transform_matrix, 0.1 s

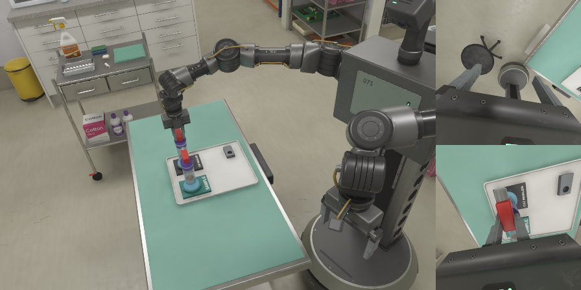R 556 -618 184, 1 0 -100, -94 34 -1, 25. L 586 231 437, 0 0 -100, 0 -100 0, 110. Base. Camera 1049 476 1154, -40 -64 -66, -80 59 -9
right matrix: -0.344 -0.939 0.006 0.556 -0.939 0.344 -0.003 -0.618 0.001 -0.007 -1.000 0.184; gripper: 0.025
left matrix: 1.000 -0.001 0.002 0.586 -0.001 -1.000 -0.004 0.231 0.002 0.004 -1.000 0.437; gripper: 0.110
base: 0.000 0.000 0.000

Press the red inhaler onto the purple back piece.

right matrix: -0.342 -0.940 -0.003 0.556 -0.940 0.342 0.001 -0.619 0.000 0.003 -1.000 0.174; gripper: 0.000
left matrix: 1.000 -0.001 -0.001 0.590 -0.001 -1.000 0.000 0.228 -0.001 0.000 -1.000 0.437
base: 0.000 0.000 0.001
